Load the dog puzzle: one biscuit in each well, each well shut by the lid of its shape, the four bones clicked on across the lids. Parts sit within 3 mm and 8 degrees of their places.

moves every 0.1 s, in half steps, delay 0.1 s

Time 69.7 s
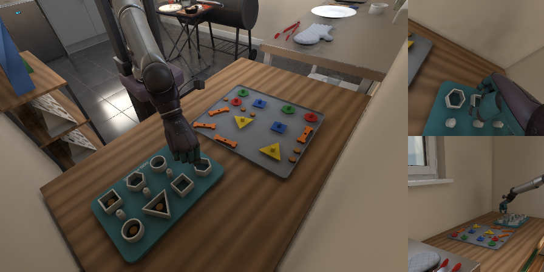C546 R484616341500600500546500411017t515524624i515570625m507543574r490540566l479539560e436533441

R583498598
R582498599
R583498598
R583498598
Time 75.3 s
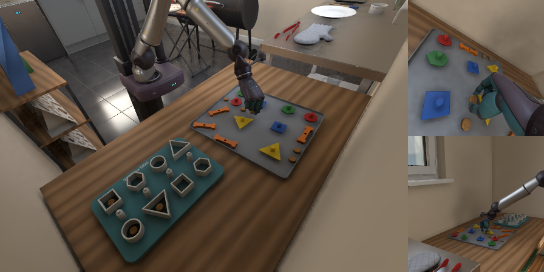C546 R543631410500600500545500411008t515530624i516563625m507544569r490540561l479540555e468532478

R425426447
R409448435m500500497r500501497l500500498
R399468428
R394482425m500500497l500501498
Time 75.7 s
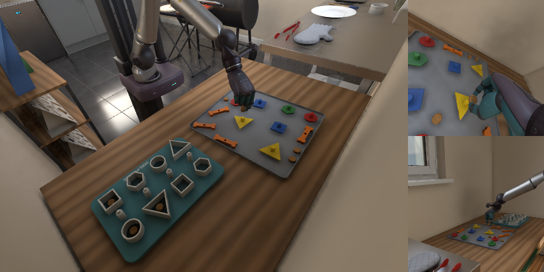C546 R532620402500600500545500411008t515530624i516563625m507544566r490540559l479540553e456526475

R392492424
R391496425m500501498r500501499l500501499
R394496425
R392498424
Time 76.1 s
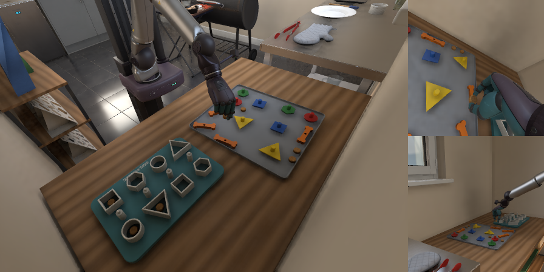C546 R511618387500600500545500411008t515530624i516563625m507544563r490541557l478541551e447523470

R392498424i501490497r499502499l500501500
R392498424
R394498425
R394498425
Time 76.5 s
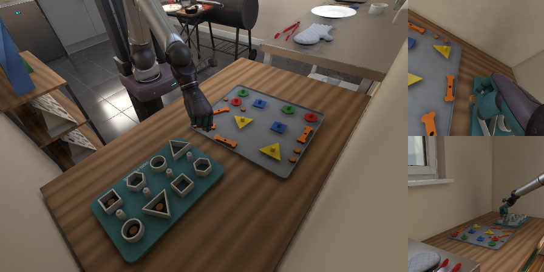C546 R492618373500600500545500411009t515530624i515563625m507545563r490543556l478542551e439523464

R394500425
R392500424
R392500424498498499500
R393498426
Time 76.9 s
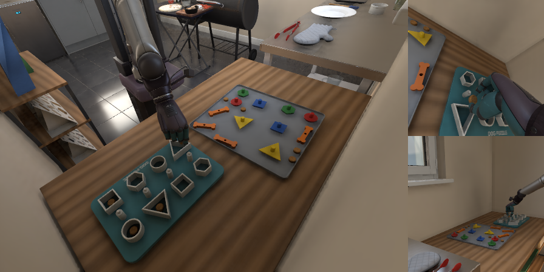C546 R476618360500600500545500411009t515530624i515563625m507545563r489543556l478542551e431524456

R393498426
R394498425e444526448
R394500425
R400502429
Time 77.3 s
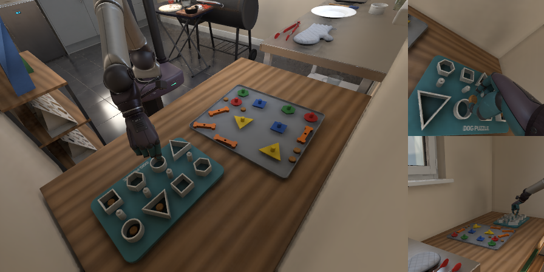C546 R454618345500600500546500411009t515530624i515563625m507545563r489543556l478542551e421528447

R411504439
R434510455
R458516473
R479518488
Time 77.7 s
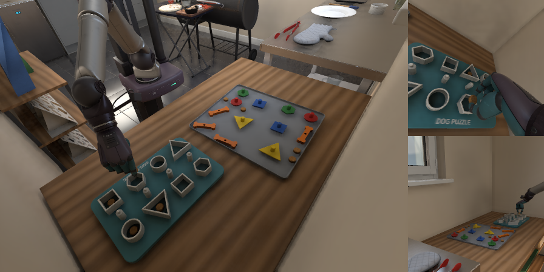C546 R440619334500600500546499411009t515530624i515563625m507545563r489543556l478542551e413533439

R492518497
R497514500
R499510502
hold
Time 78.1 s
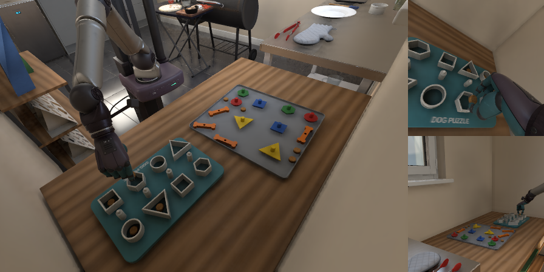C546 R438622333500600499546499411009t515530624i515563625m507545563r489543556l478542551e412535436

hold
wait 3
R502498504t502511497
hold
hold
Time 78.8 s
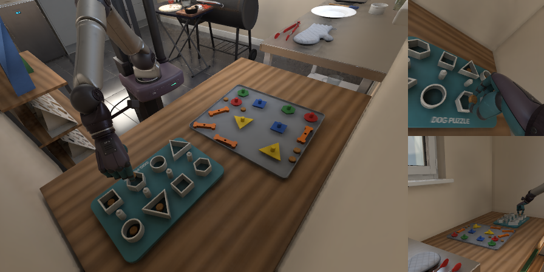C546 R438623333500600499546499411009t516530624i515563625m507545563r489543556l478542551e412535436

hold
R500510503
R500520503
R500522503
